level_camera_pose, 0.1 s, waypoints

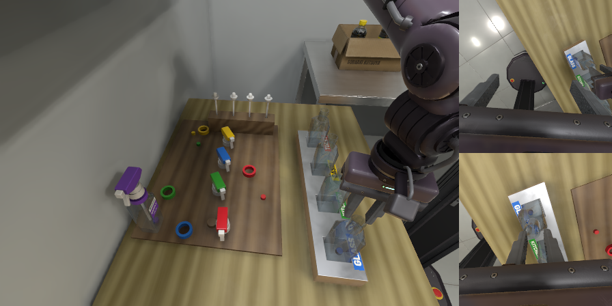R 228 372 216, 0 100 0, -93 0 37, 25. L 363 176 52, 0 100 0, -74 0 67, 110. Base. Camera 562, -1 70 71, 100 2 0
R557593304500600500407500537025 L591544263500600500426500567110 B500500500

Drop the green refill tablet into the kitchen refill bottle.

R554592306500600500407500538030
